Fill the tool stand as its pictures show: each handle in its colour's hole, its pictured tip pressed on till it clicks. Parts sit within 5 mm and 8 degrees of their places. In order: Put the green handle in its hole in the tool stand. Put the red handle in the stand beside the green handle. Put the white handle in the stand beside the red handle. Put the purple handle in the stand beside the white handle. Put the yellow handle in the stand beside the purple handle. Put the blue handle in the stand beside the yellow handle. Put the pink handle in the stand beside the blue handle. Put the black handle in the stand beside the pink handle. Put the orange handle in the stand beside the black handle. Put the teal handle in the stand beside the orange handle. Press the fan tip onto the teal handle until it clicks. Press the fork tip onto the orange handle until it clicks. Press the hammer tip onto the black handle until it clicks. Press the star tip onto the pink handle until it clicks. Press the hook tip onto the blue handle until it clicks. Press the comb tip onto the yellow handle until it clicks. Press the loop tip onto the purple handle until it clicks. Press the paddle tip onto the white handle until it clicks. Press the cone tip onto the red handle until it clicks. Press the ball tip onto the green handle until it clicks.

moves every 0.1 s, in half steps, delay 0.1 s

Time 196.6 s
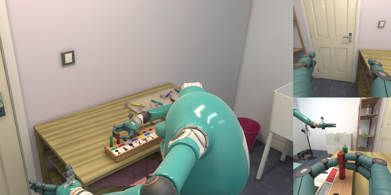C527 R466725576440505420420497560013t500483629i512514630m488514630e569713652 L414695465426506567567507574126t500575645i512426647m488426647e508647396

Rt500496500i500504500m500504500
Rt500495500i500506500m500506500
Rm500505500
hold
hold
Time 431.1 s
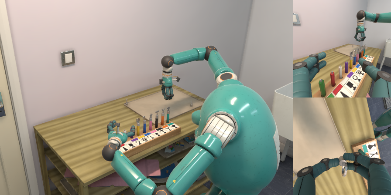C527 R531705650504600499539497408006t500486629i512510631m488510630e591645685 L475700563517506598598506482080t500550645i512452647m488452647e519711456

R419488397496470498500
R419490397496470498500
R417494396497470501500e388508437
R417498396497472501500e393504425
R418500398496472498500e401506417
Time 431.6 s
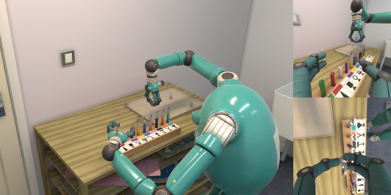C527 R510702624505600498561495421006t500486629i512510631m488510630e564648674 L475701563517506598598506482080t500550645i512452647m488452647e519711456

R421496402496470500500i500495497m500497499
R427502407497470501500t500504499m500496499
R435500419497472501500i500494496m500496498
R447502433497474501500t500504498
R458512447497478501500t500504498i500495497
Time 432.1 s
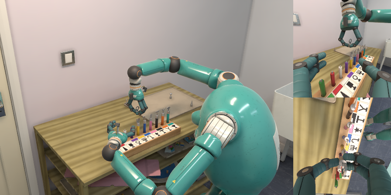C527 R488702596508600497581491443006t500486630i512510630m488509630e539651646 L475700563517506598598506482080t500550645i512452647m488452647e519711456

R468524460497482501500t500503499i500496498m500498499
R478536475497484501500t500502499m500499499
R489542486497488501500e493516486
R496540494497492501500
R501530498
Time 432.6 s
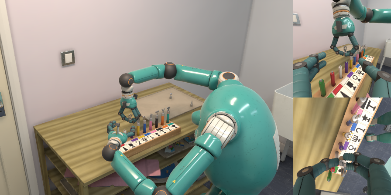C527 R482710588509600496589490456006t500486630i512510630m488509630e535655638 L475700563517506598598506482080t500550645i512452647m488452647e519711456

R500518500500498500500
R500504500
hold
hold
R506502507503500499500 L499502517
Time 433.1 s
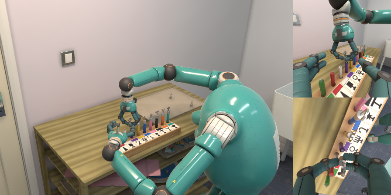C527 R482713588509600496590490457006t500486630i512510630m488509630e535656638 L475701563517506598598506482080t500550645i512452647m488452647e519711456

R512504512504500495500 L496502538
R514508513504500495500 L495504561
R510510511502500496500 L494506578
R506512507502502496500 L493506586
R501512503 L493504585
